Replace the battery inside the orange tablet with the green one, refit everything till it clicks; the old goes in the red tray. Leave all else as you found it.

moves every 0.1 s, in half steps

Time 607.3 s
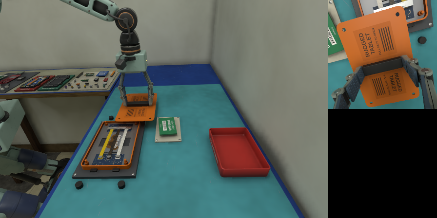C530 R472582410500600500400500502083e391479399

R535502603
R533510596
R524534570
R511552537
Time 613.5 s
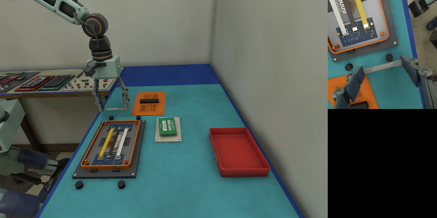C530 R448585404500600499400500503082e374468395

R488548532
R496546513
R499532504e515508511
R500516500
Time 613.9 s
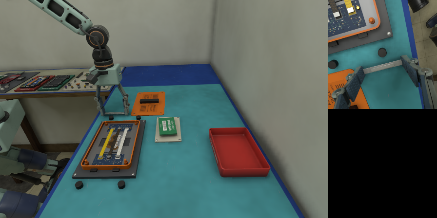C530 R446594409500600500400500503082e377470398

hold
hold
R500502500501500498510
hold
hold
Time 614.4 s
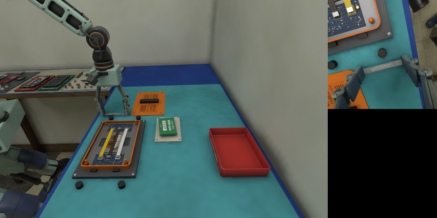C530 R446594409500600500400500503083e378470398

hold
hold
hold
R501492498
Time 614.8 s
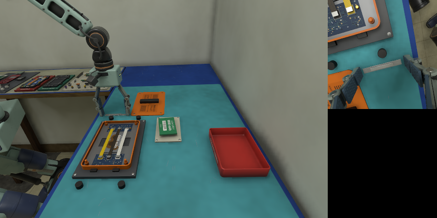C530 R446594409500600500400500503093e378470398

R501478498
R502462494500500500460
R505448485500500500460
R510450461500500500460
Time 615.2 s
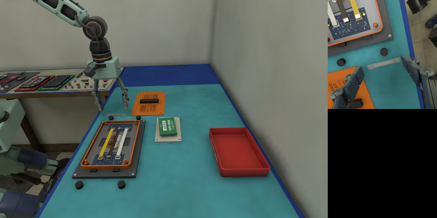C530 R446587407500600500400500503086e374468396

R517470432499500502460
R524490411499500502460
R528498404500500500460
R526500403500500500467
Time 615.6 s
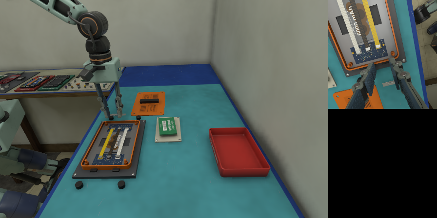C530 R452582387500600501400500503025e375468391

R527500401
R527500400498500499500
R527500401
R526502403
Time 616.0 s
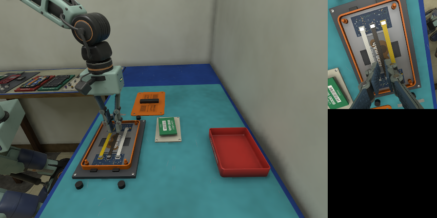C530 R458583365499600500400499503013e381471384

R526502403
R523508413
R518522434
R512530460
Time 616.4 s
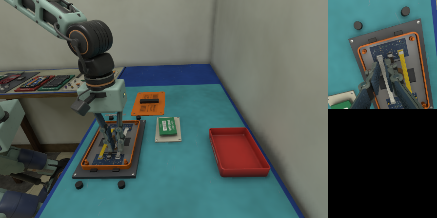C530 R462585349499600501400499503013e388476377

R505528485
R501520498
R499514502
hold
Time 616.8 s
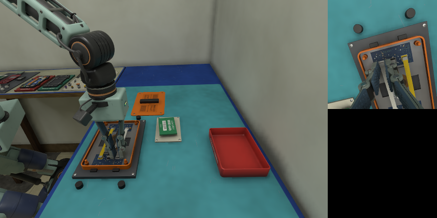C530 R463590347500600500400500503013e391478375

R500502500
hold
hold
R500502500500500500487
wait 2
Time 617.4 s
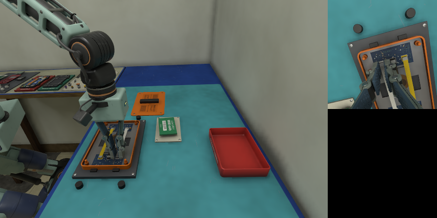C530 R463590347500600500400500503010e391478375

hold
hold
hold
R500496500
R500490500
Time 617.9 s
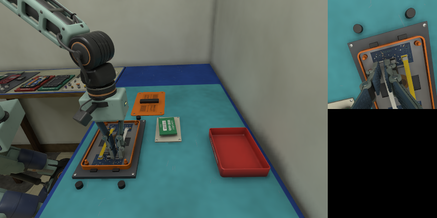C530 R463590347500600500400500503009e391478376

R500476500
R500462500
R500466500
R500484500
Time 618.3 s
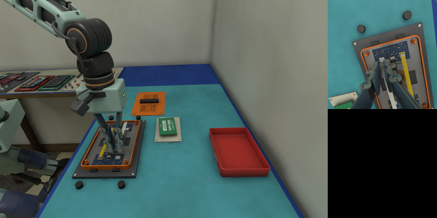C530 R463583347500600500400500503009e388476376

hold
R500500500
hold
R511500491e511508504
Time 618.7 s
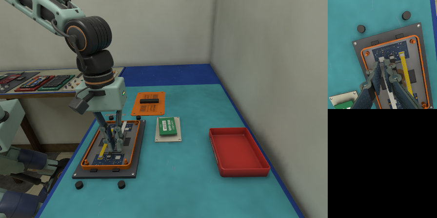C530 R463583347500600500400500503009e388476376

R529500475
R550500461
R563500444
R572504439
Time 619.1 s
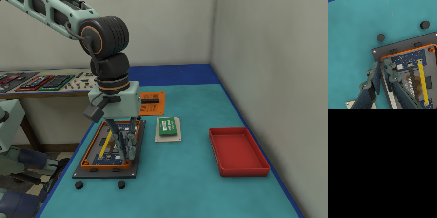C530 R472583339499600500400499503009e397484372

R572512439
R557526451
R534542471
R516546488
